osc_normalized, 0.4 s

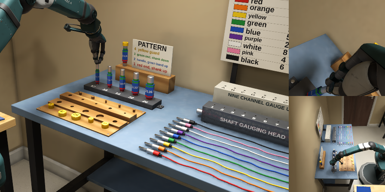R 763 170 123, 1 0 -100, 98 22 1, 0, tips 15 40 124, 23 47 125, 6 47 123. Base. Camera -227 -685 505, 79 49 -38, 55 -84 5

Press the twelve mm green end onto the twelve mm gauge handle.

[0.000, -0.007, 0.096, 0.000, 0.000, 0.000, 0.87, -0.006, -0.105, 0.016, 0.007, 0.082, 0.015, 0.007, 0.097, 0.013, 0.000, 0.000, 0.000]
